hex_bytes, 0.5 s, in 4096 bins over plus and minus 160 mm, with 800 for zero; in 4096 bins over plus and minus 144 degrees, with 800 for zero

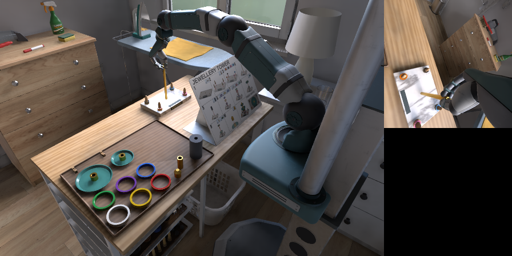R -141 506 1145, 35 93 13, -90 30 30, 4, tips 15 38 123, 24 55 124, 6 58 124. Base. Camera 1534, 0 61 79, 100 0 0

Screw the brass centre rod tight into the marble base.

7E17ED8057FDA0BAD0FFF7E280880980380C80D800800800800800800
